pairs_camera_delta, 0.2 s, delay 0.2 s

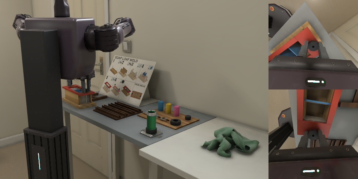R -292 3 1796, 0 97 26, 64 -20 74, 29. L -427 -40 1965, 0 97 26, 4 -26 97, 29. Base. Camera 570, 0 -97 -25

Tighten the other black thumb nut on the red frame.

R: position x=+0 y=+1 z=+0 rotation rx=-0.1 ry=+43.7 rz=+11.7 grip=-29 | L: position x=+0 y=+0 z=+0 rotation rx=+0.0 ry=+43.9 rz=+11.4 grip=-29 | base forward=+0 left=+0 turn_left=+0.0
